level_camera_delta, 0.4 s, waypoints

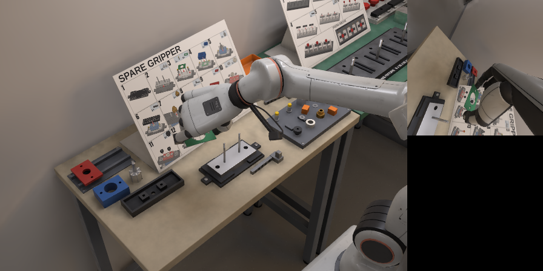R -45 779 867, -18 83 53, -95 0 -32, 50, tips 21 17 177, 22 114 178, 9 63 92, -15 60 81, -31 59 74. Base. Camera 942, -3 67 74, 100 4 0

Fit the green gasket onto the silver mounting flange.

R550500530499474499485t500507500i500495500m500499501r500500500l501499502 B500500500
